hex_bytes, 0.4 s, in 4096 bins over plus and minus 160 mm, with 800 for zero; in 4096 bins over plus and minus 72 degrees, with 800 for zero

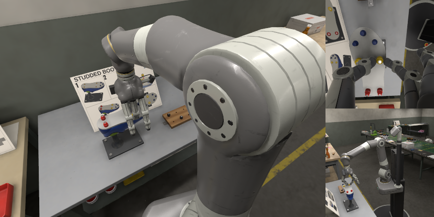R -123 477 444, 0 100 0, 39 0 -92, 16, tips 0 -20 176, 30 94 176, 0 19 178, -30 95 176. Base. Head -14 46. Camera 693, 0 72 70, 100 0 0

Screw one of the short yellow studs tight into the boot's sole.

800800800801800775D898007EE8008008EA78580082B7FF8008E8783800800800800800
